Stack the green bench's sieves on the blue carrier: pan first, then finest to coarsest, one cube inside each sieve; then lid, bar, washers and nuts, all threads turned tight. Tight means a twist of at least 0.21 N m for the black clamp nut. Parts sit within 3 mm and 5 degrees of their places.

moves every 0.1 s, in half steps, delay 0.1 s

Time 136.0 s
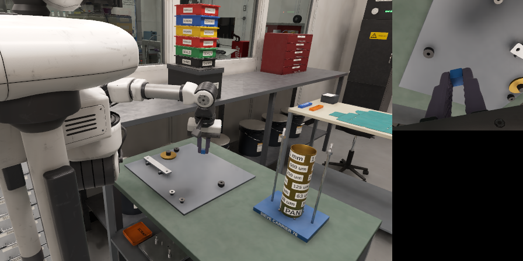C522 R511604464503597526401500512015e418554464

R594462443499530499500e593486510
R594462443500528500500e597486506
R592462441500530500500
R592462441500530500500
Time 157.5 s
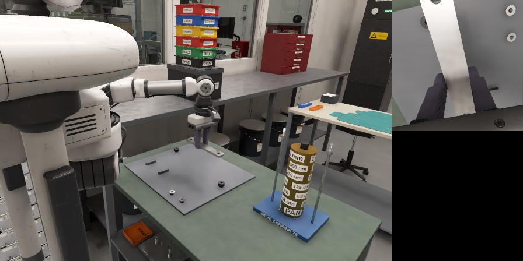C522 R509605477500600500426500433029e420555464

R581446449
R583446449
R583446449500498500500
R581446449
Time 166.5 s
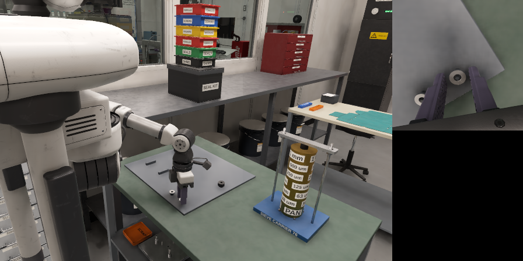C522 R491645446500600500532500405030e404565460

R500500500500500500484
hold
hold
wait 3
R503488500
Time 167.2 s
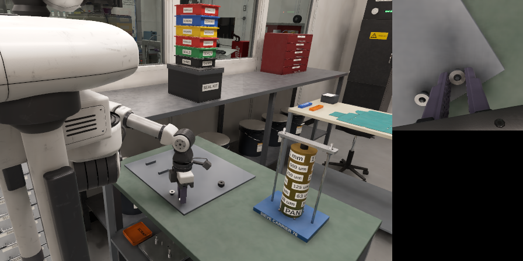C522 R491645446500600500532500405020e404565460

R506466500
R520448495
R542440489
R563438486
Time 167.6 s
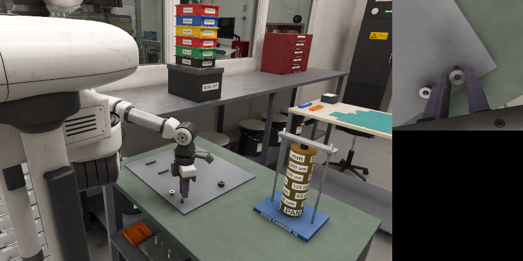C522 R494638446500600500532500405020e405562460

R576434483
R582432480
R585430477
R586432479
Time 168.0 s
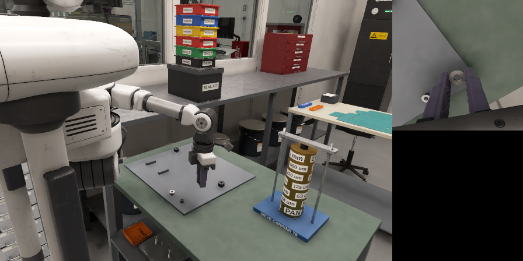C522 R509624442500600500532500405020e420555465

R585432480
R585432480
R585430480503500500500
R586430479
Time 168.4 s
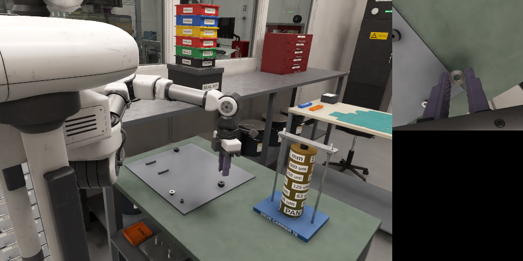C522 R527609438500600499532499405020e439548466

R586430479
R585432480
R585432480
R585430480
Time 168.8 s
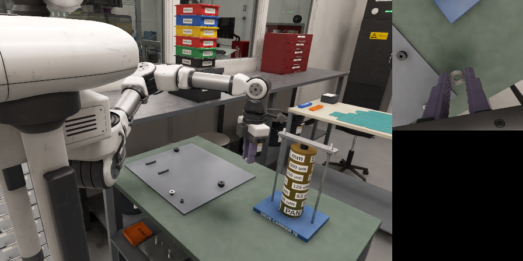C522 R545595434500600500532500405020e457541462

R585430477
R585430477
R586430479
R585430480
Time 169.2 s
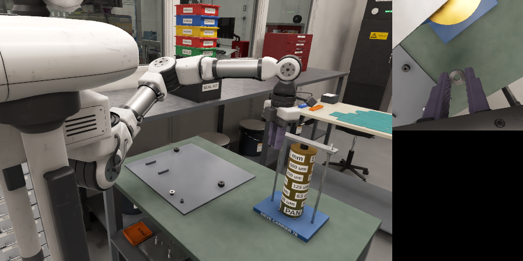C522 R562580429499600500532500405020e475536454

R586432479500500497500
R590438478
R595448477
R593468478
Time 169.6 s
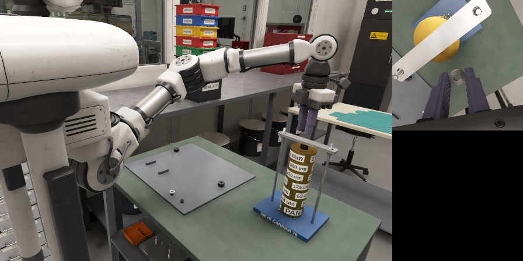C522 R581567425500600499532499405020e492532442

R585490480
R563512486503500497500
R539528492
R517528498
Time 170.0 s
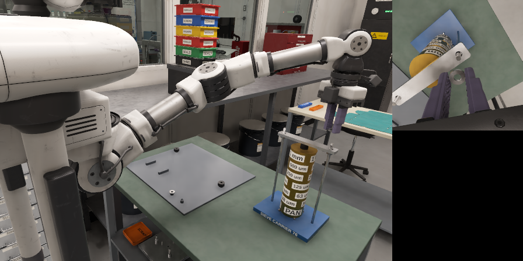C522 R596566421500600500532500405020e509534425

hold
R501504501
hold
hold
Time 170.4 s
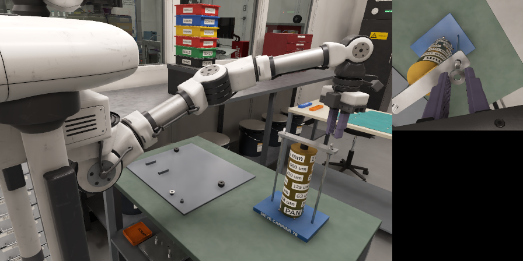C522 R597568421500600500532500405020e510536425

R500504500
R500508500
R501512501
R501512501
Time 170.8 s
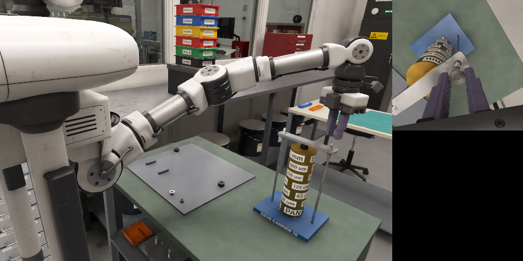C522 R597569421500600500532500405020e510536425

R500512500
R500512500
R500512500
R500512500
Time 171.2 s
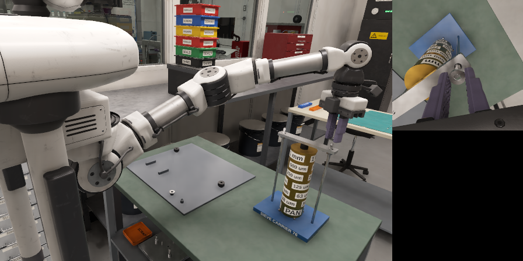C522 R597572421500600500532500405020e510537426

R500512500
R501512501
R501512501
R500512500499500501500
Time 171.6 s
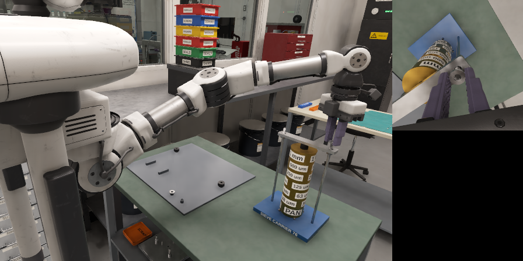C522 R597574421500600500532500405020e510538427

R500512500
R500514500
R500512500
R500512500
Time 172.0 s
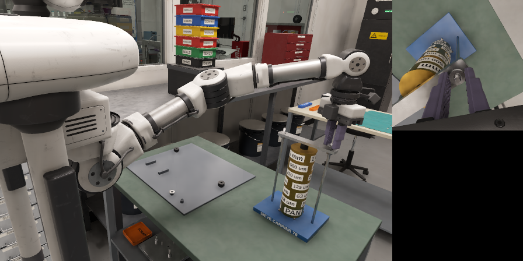C522 R597577421500600500532500405020e510539428

R500510500
hold
hold
R500500500500500500516
hold
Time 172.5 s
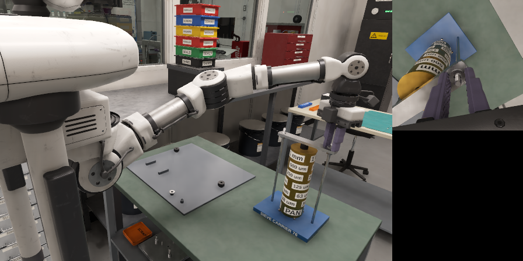C522 R597578421500600500532500405020e510540429

hold
hold
hold
R500484500
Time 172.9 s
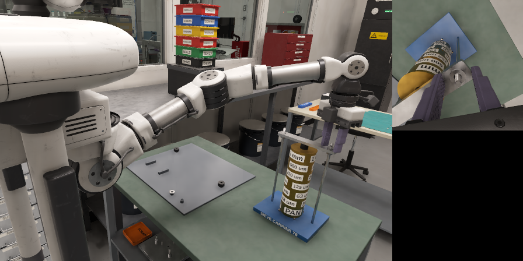C522 R597578421500600500532500405036e510540429

R497462500
R484458503
R466472510
R441498521
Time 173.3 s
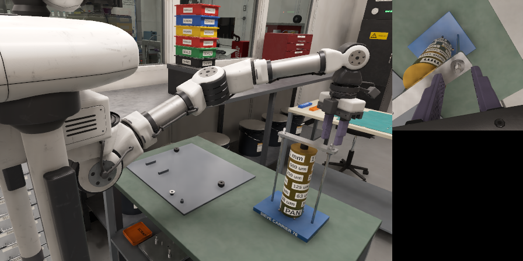C522 R595572422500600500532500405036e509538428

R422518527
R406536531
R402548532
R399556532
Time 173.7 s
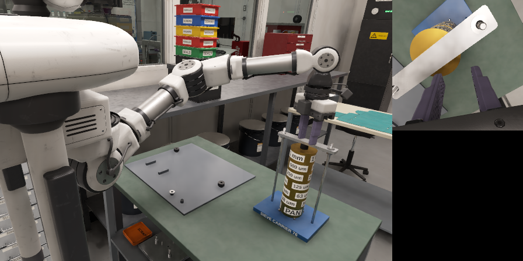C522 R579576427501600500532500405036e494535442

R401558530
R401556530499498501500
R402556532e407524549
R402556532
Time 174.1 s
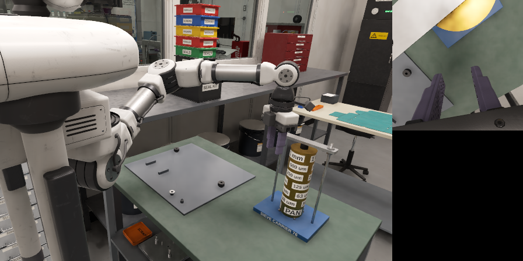C522 R559588433501600500532500405036e474537456

R402556532
R402556532500500503500
R404556530
R404556530
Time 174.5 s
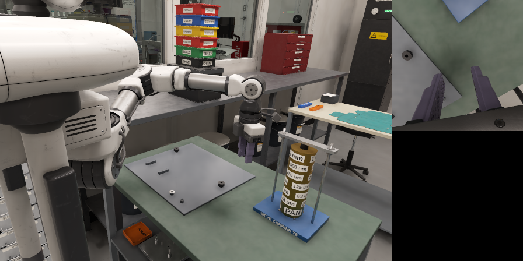C522 R538599440501600500533500405036e454543463

R402556532499500501500
R402554529
R404554530
R404554530
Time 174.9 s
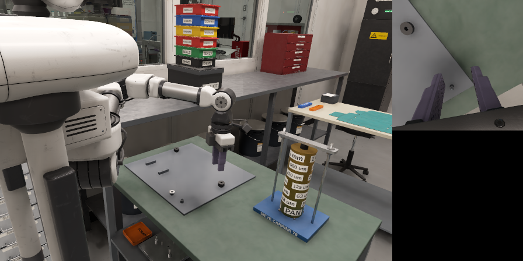C522 R518611446500600500532500405036e432548465

R404554530
R404554530
R404554530500498500500e400536469
R407554528
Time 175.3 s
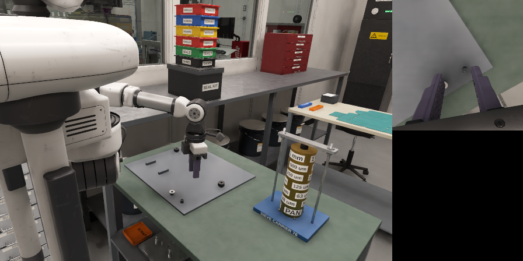C522 R498622452500600500533500405036e411554461

R412554528
R432552521
R457546512499500501500
R481530506
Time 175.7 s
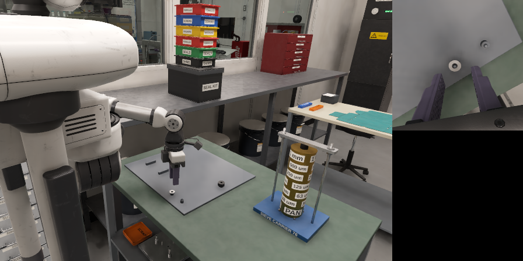C522 R482633457501600500533500406036e393561454

R493512504
hold
hold
R501522501500500500494
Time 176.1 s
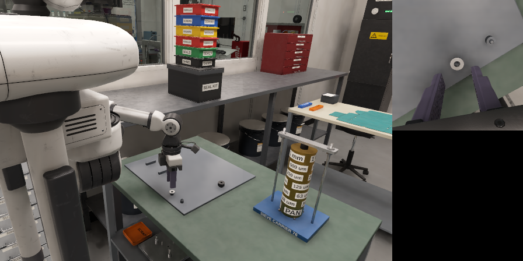C522 R480636458500600500533500406036e391563452

R504544502
R504550502
R501538501
R500520500
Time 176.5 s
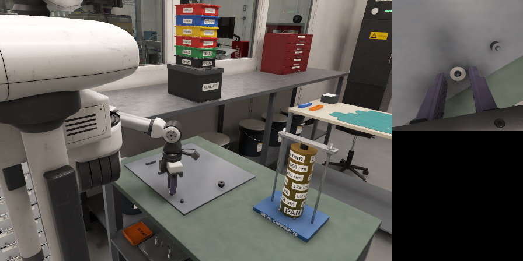C522 R481644458500600499533500406030e392566454

R500506500
hold
hold
hold
hold
R500500500500500500484
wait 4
